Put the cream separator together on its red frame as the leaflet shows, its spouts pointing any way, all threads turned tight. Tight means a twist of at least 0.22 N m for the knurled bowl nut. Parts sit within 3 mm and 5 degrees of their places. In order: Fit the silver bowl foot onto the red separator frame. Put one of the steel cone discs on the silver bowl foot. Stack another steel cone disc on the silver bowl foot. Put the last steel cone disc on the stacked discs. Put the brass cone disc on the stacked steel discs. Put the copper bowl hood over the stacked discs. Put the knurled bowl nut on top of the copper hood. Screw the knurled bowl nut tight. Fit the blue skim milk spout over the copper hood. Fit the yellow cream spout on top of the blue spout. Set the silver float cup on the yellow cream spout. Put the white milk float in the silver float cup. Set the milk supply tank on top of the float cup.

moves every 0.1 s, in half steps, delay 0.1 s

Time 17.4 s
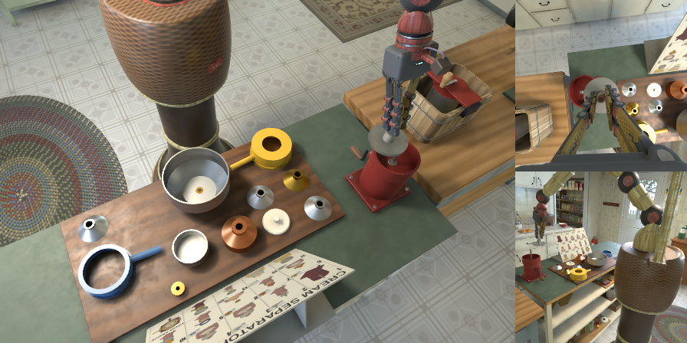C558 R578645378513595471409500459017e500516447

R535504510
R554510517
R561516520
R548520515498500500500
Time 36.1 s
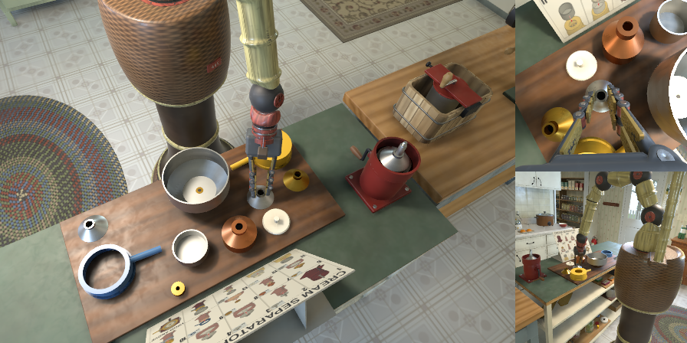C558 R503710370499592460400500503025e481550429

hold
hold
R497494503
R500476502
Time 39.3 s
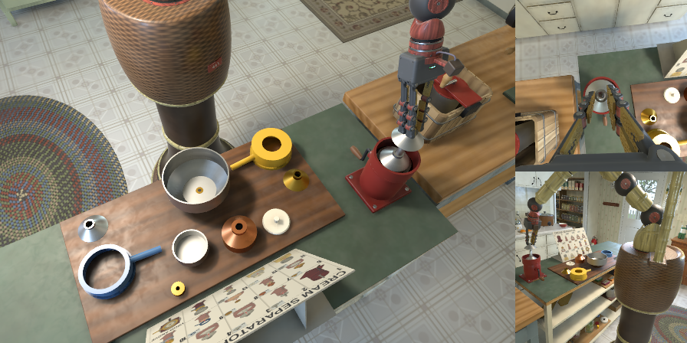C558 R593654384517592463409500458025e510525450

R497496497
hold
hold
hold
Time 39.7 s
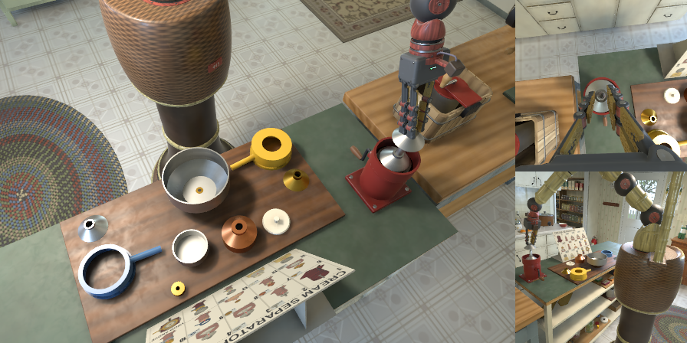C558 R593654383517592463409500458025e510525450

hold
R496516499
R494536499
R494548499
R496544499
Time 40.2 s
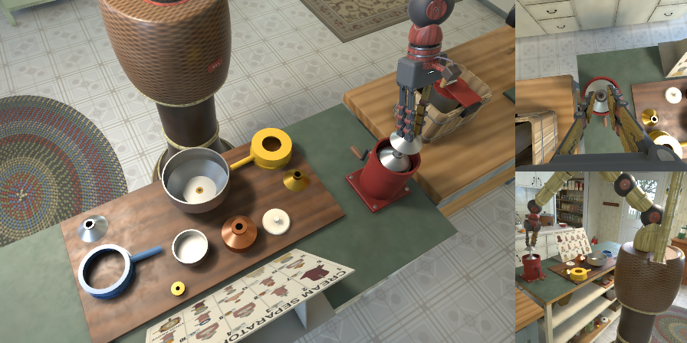C558 R593660383517592464409500458025e512529448

R496536501
R496526501
R496526501
R496534501
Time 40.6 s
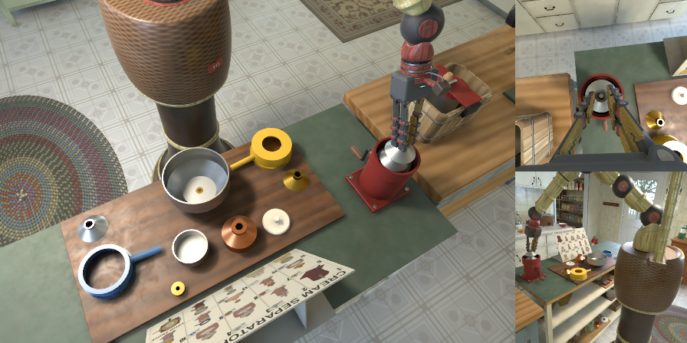C558 R593668383517592463409500458025e515533447

R496534501
R496524501
R496508501
R496500501
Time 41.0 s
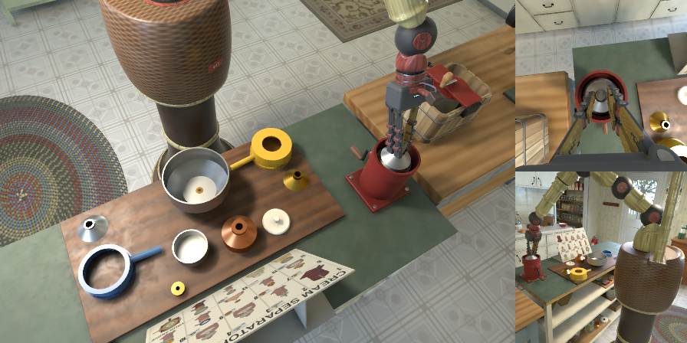C558 R593675383517591463409500458025e517537446

hold
hold
R496500501500500500519
hold
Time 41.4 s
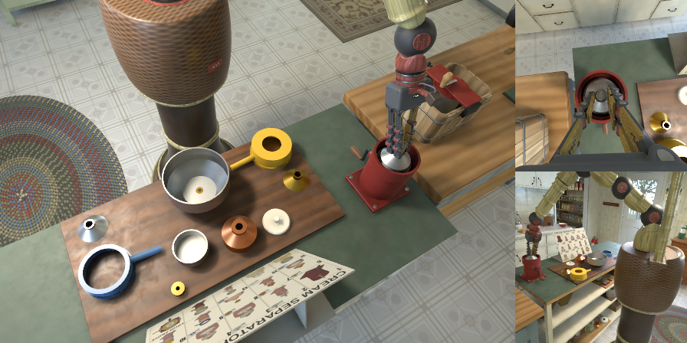C558 R593675383517591463409500458025e517537446

hold
hold
hold
hold
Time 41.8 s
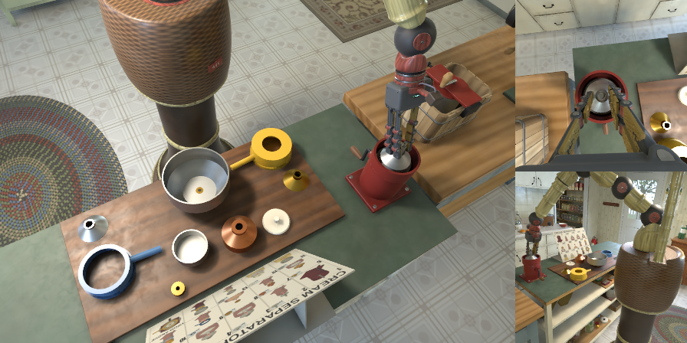C558 R593675383517591463409500458044e517537446

R496496499
hold
hold
hold
hold
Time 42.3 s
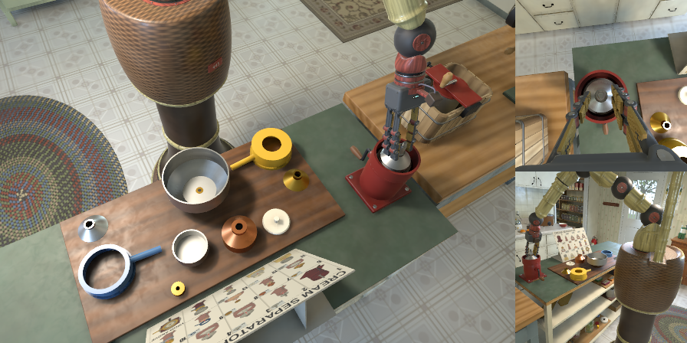C558 R593675383517591463409500458044e517537446

hold
R496484499
R496464499
R496436501
R492412500
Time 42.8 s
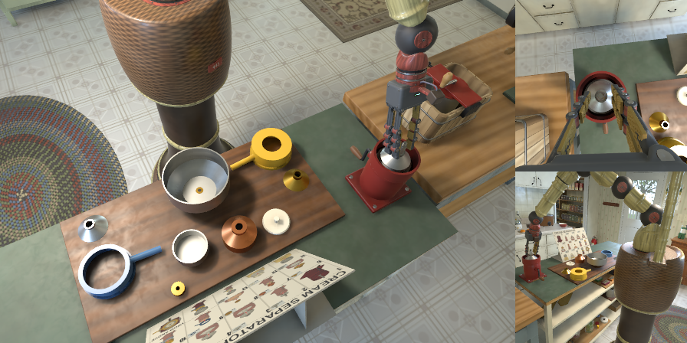C558 R593670383517591463409500458044e514532447

R474404496500504500500
R449412490500508500500
R423434486500512500500
R404458482500516502500
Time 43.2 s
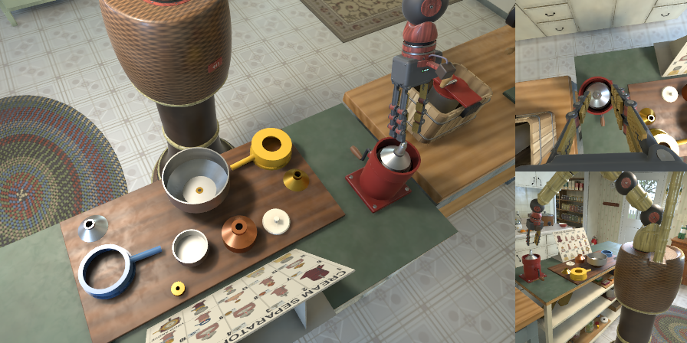C558 R585652382516591462408501462044e504518450

R392482479501520502500
R390498476502520500500
R390508476500520500500
R390514480500520502500
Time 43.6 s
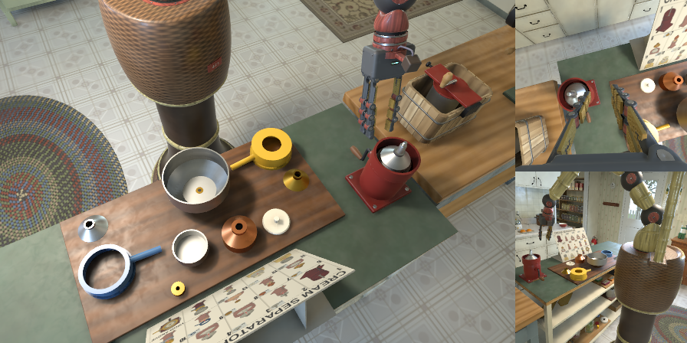C558 R563649377511591461403501475044e494511448

R393518481500518502500
R393522481500518502500
R392524481500520502500
R392524481500520502500
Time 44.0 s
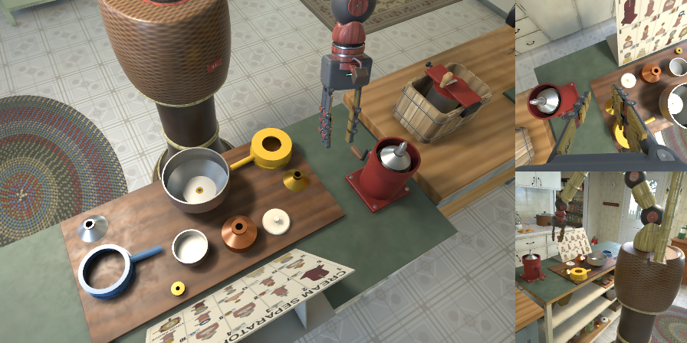C558 R540654372505591460401500489044e486509444

R393526481500518502500
R393526481500518502500e477508468
R395526482498520500500e475510467
R395526482498520500500e473512467
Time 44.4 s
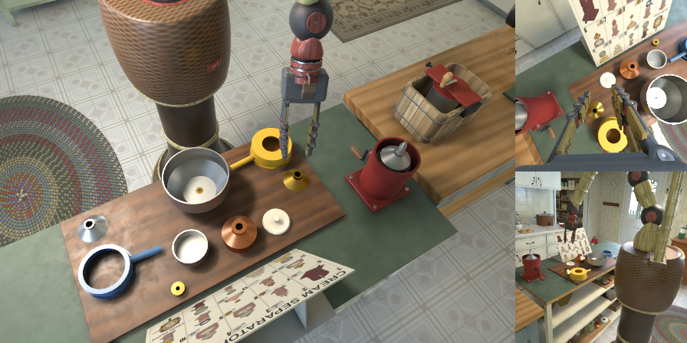C558 R517660368499591459400500503044e479509439

R393528483500518502500e471514465
R395524482500518502500
R395526484500520502500
R395524482498520501500
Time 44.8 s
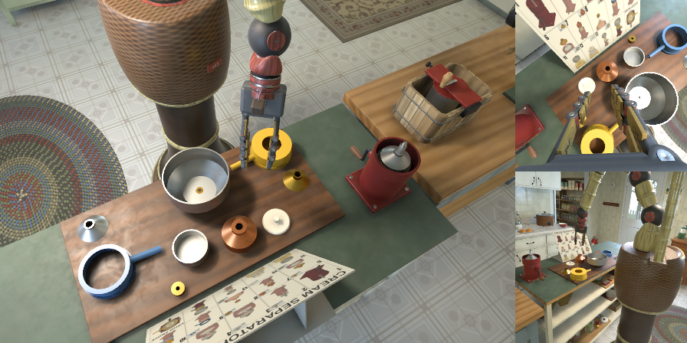C558 R494667363493591460402500517044e471512432

R395526484498518501500
R397526484500518502500
R397524484500518500500
R397526484500518500500
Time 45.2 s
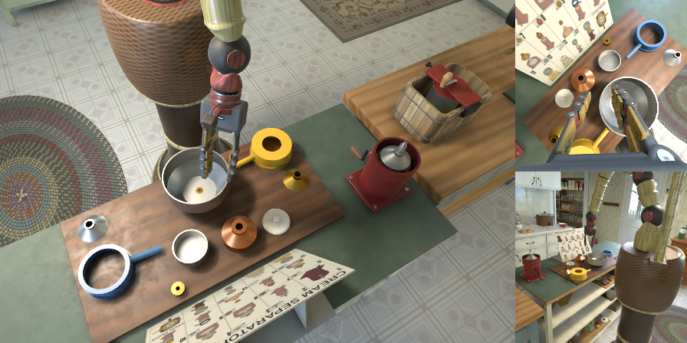C558 R471673359487591461405500531044e460516426

R397526484498520501500
R397524484498520501500
R399524485500518502500
R399524485500518502500
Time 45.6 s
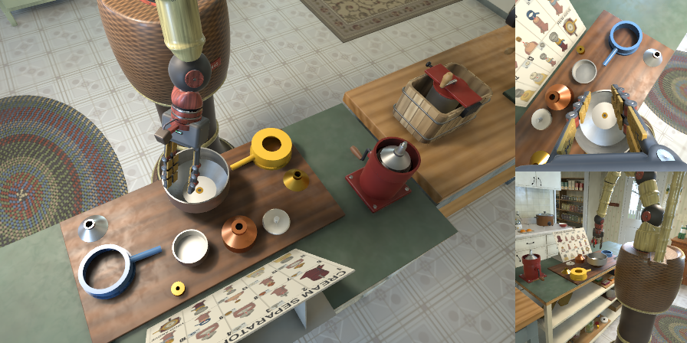C558 R448679354482591463410500544044e449521420

R397526482498518501500
R397526484498518501500
R397524484500520502500
R397524484500520502500
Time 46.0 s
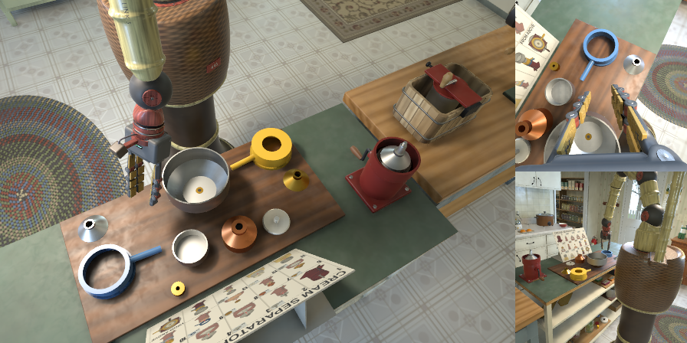C558 R422686350476591467418500558044e436528415

R399524483498518501500
R399526485498518501500
R401528485500518502500
R407534486500518502500
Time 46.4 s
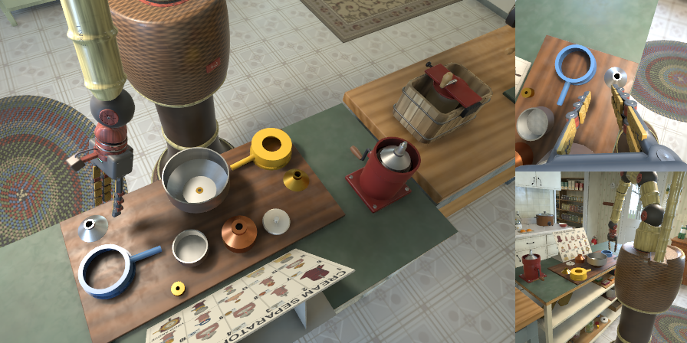C558 R402692346472591469426500567044e423535409

R427538489498514501500
R458540494498508501500
R484528500
R497510503
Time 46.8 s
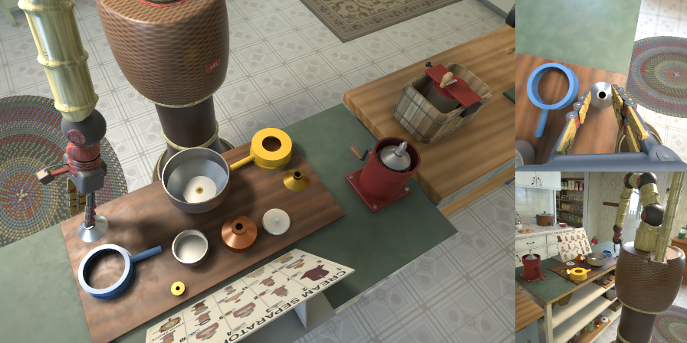C558 R388701343470591472432500573044e417544405

hold
R501496502500500500500
hold
hold
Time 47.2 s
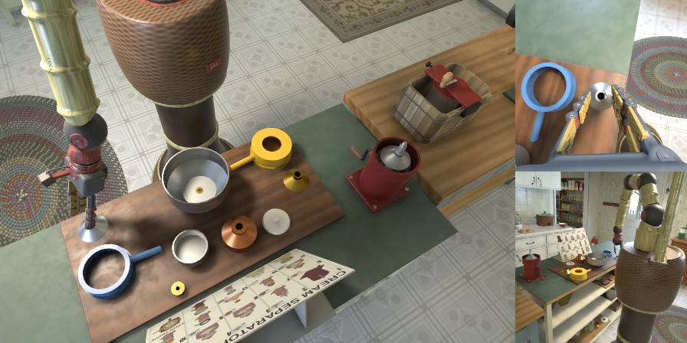C558 R388702343469591471432500573044e417544405

hold
hold
hold
R503494507
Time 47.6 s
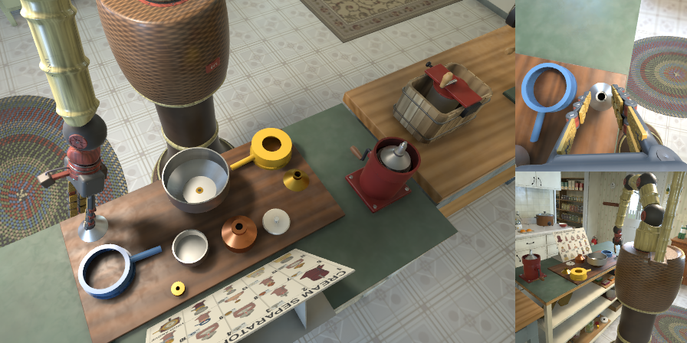C558 R388702343469591472432500573044e417544405

R502494509
hold
hold
hold
R500516502
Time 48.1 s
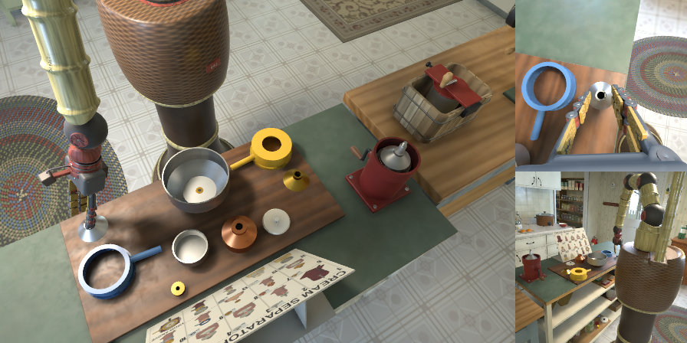C558 R389702344469591472432500573044e417544406

R500534502
R499538504
R500526502
R501514504
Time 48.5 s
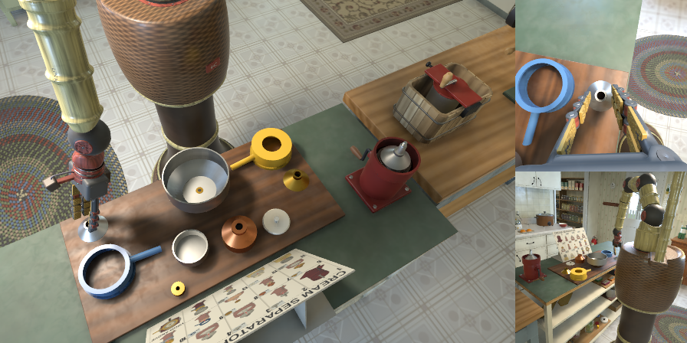C558 R389709343469591472432500573044e417551404

hold
hold
hold
R500496502500500500460
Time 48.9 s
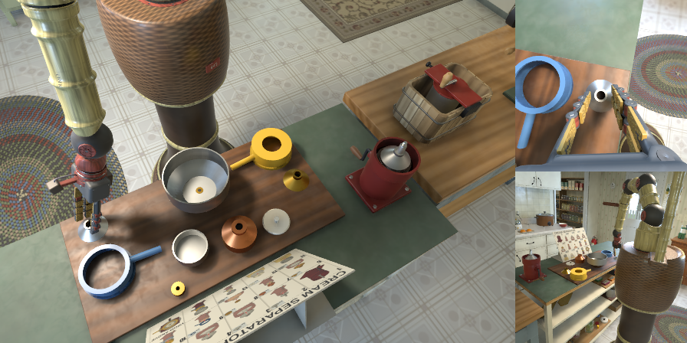C558 R389710344469591472432500573044e417551404

R500496502500500500460
R499498504500500500460
hold
hold
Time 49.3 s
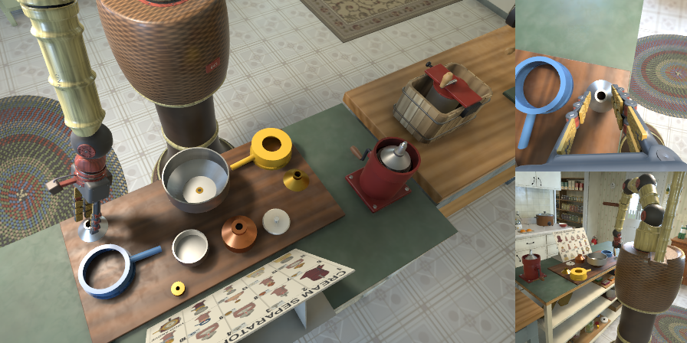C558 R389710343469591472432500573044e417551403

R501494504500500500460
R501496504500500500464
hold
R499498504
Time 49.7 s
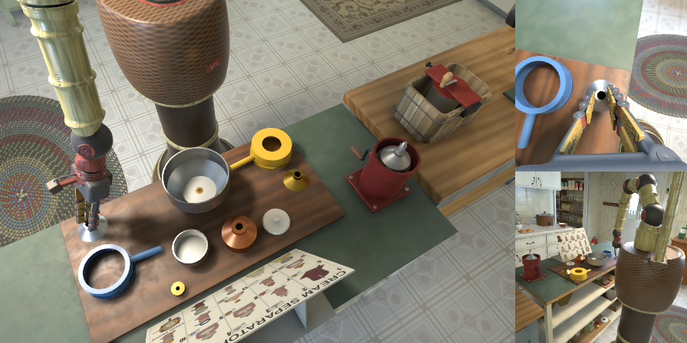C558 R389710343469591472432500573026e417551403

hold
R499494504
R499476504
R503450503
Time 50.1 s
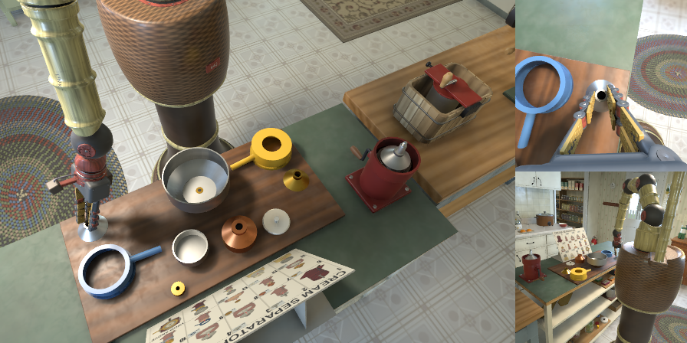C558 R389708343469591472432500573025e417550404

R513422505498498500500
R525402508500494500500
R544398512500490500500
R560406514500488500500
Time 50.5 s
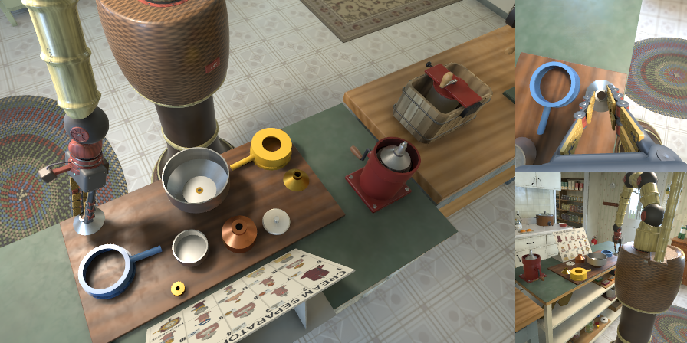C558 R393692344470591470430500571025e421533410

R576420518502484500500
R586434520502482500500
R594446520500480500500
R602456522500478498500
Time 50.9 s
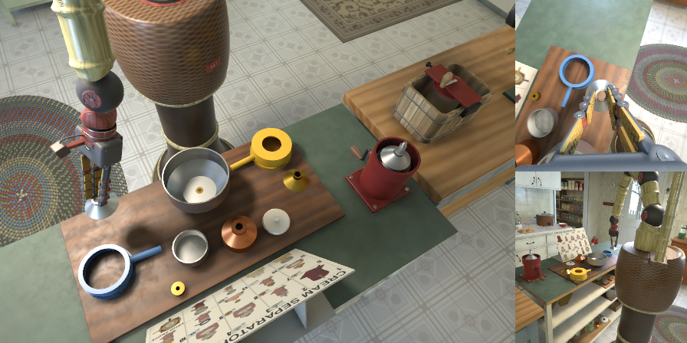C558 R410676348473590467422500562025e431519419

R605464525500478498500
R607472527500478498500
R607476525500478498500
R608476523500476500500
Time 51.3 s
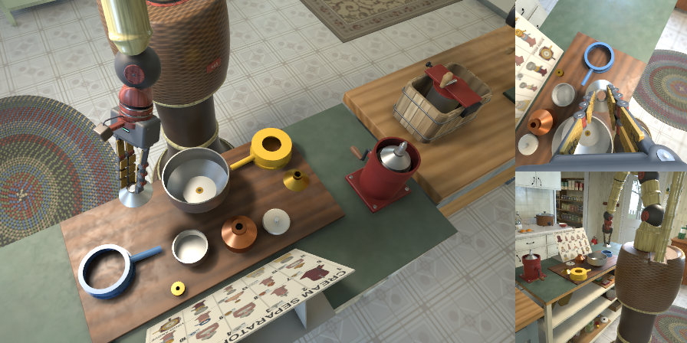C558 R433669352480591463412500548025e443513426

R607478525500476500500
R610478524500476498500
R609478526500478498500
R607478525500478498500
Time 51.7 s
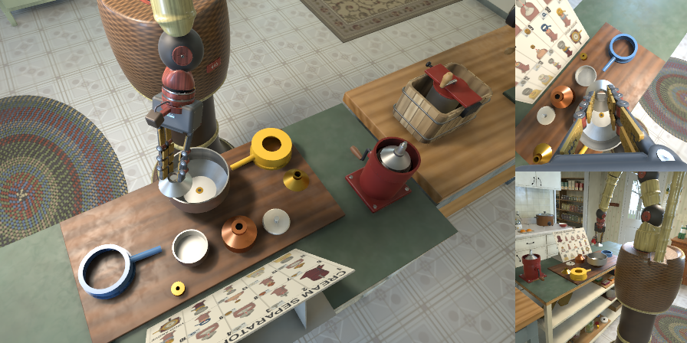C558 R460664357487590460405500531025e454509431

R608478523500476498500
R608478523500476498500
R610478524500476498500
R609478526500476498500
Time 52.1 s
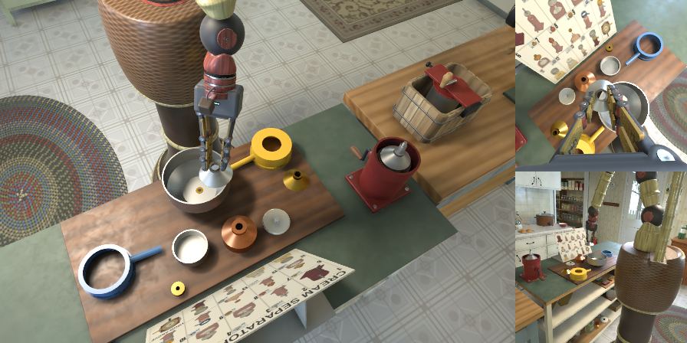C558 R481660361493591458401500516025e464506436

R607478525500478500500
R608476523500478500500
R608478523500476498500
R608478523500476498500
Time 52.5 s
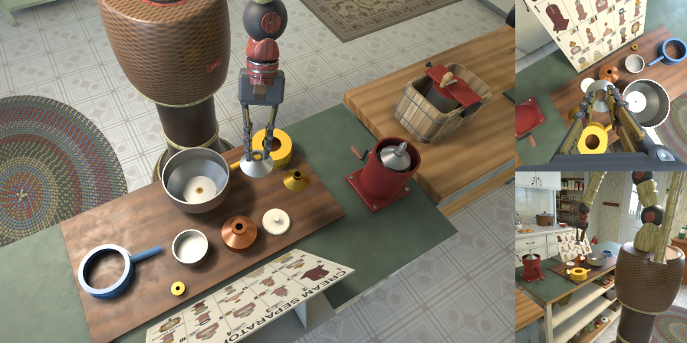C558 R508655367501591458400499496025e473505441

R606478523500476498500
R606478523500478498500
R606478523500478498500
R606478523500476498500
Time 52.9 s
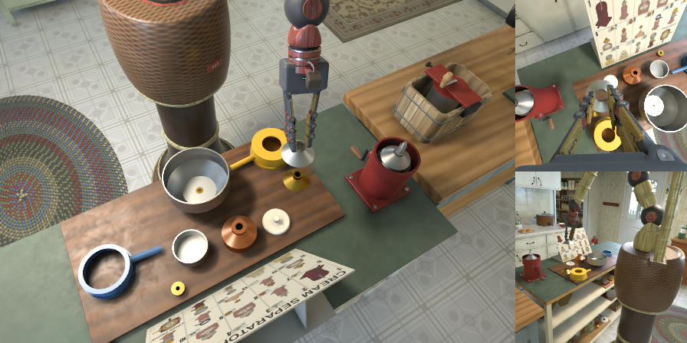C558 R532651372508591459402499480025e482505445

R608482523500478498500
R608486523500480498500
R606492523500484498500
R606496523500486498500
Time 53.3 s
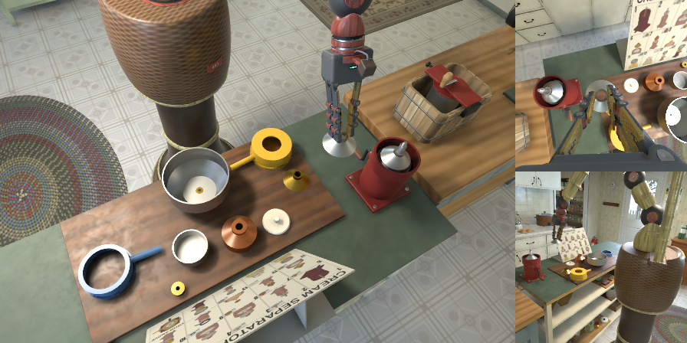C558 R553649376513591461406499466025e491509448

R606502521500488498500
R604508520499490498500
R600516521499492498500
R594516520
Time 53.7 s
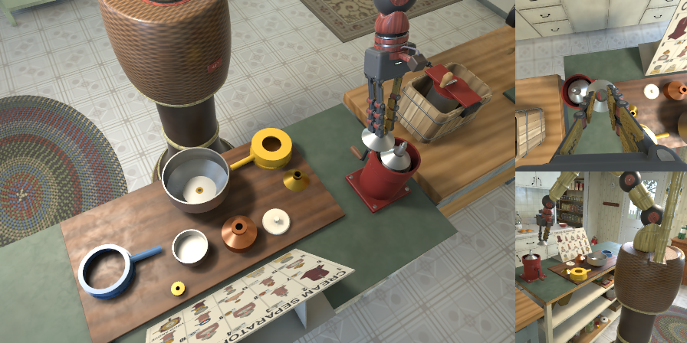C558 R578650381517591462409499459025e503517450

R573514515
R549510509
R521504505
hold
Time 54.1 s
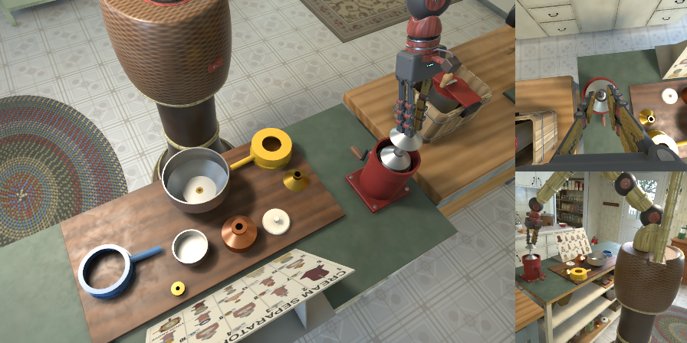C558 R593654384517591462409500458025e510524451

hold
hold
hold
hold
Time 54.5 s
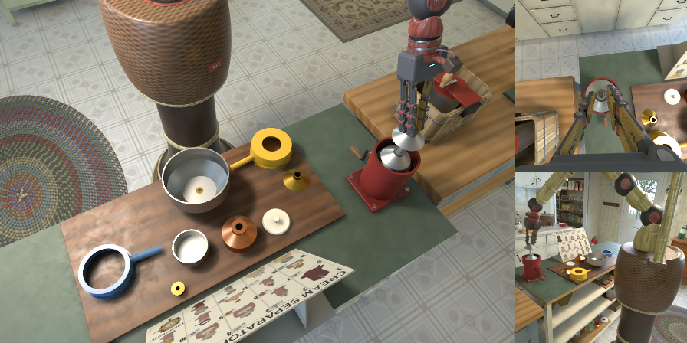C558 R593654384518591462409500458025e510524451

R497498497
R495498497
R493498496
hold
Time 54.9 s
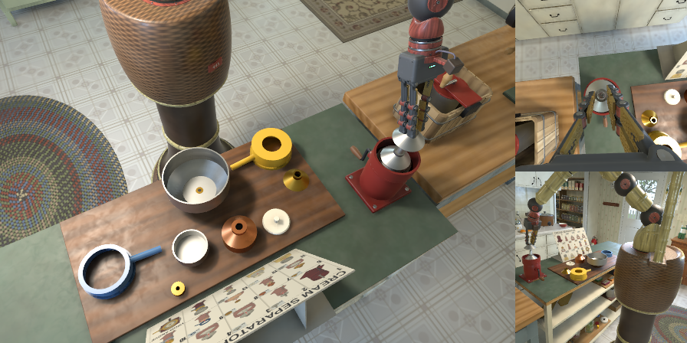C558 R593654383518591462409500458025e510524450

R496496501
hold
R498504501
R496520499
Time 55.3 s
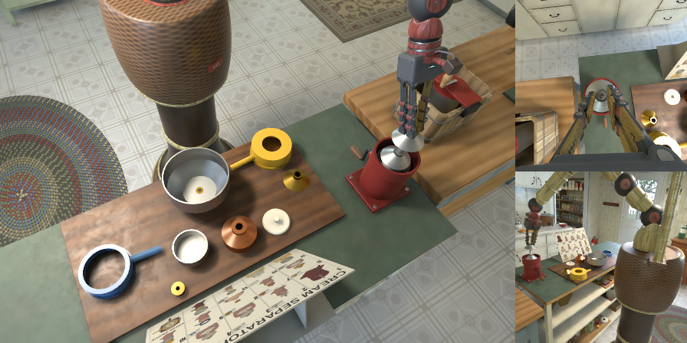C558 R593654383518591462409500458025e510524450

R496534499
R496544499
R496540499
R496532501
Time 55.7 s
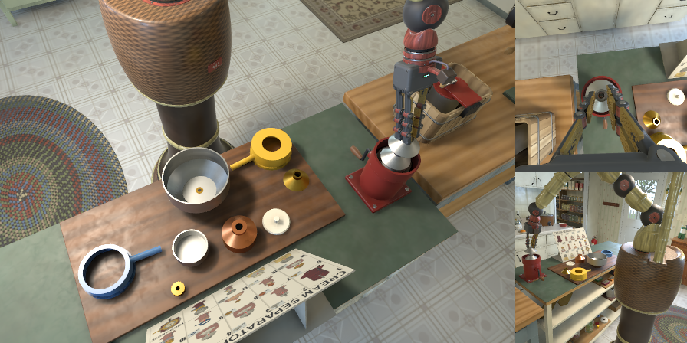C558 R593664383518591462409500458025e513530448

R496524501
R496524501
R496524501
R496524501
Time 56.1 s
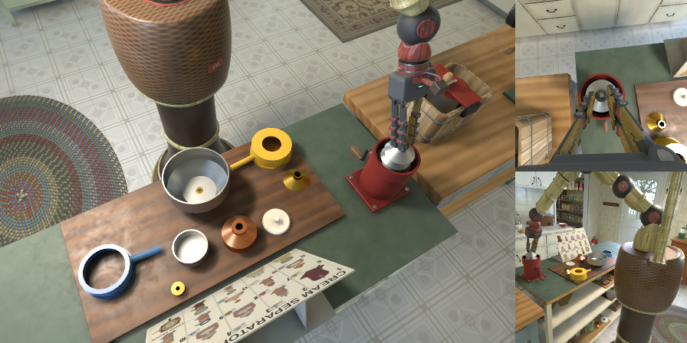C558 R593670383518591462409500458025e515534447

R496516499
hold
hold
R496500501502500500519
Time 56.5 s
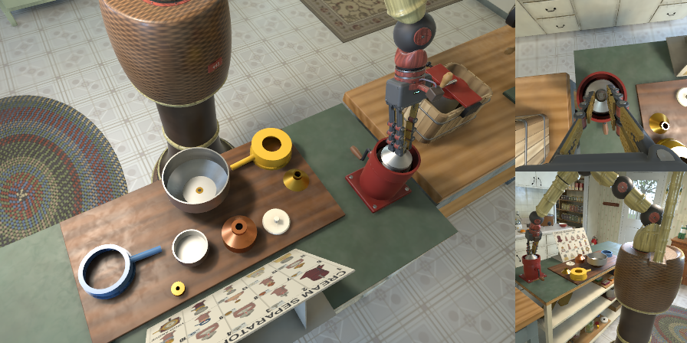C558 R593673383518590461409500458025e516535447

hold
hold
hold
hold
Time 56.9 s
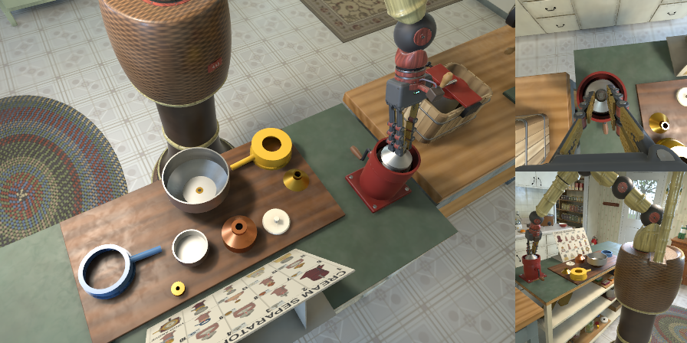C558 R593673383518591462409500458027e516535447

R496498501500500500500
hold
hold
hold
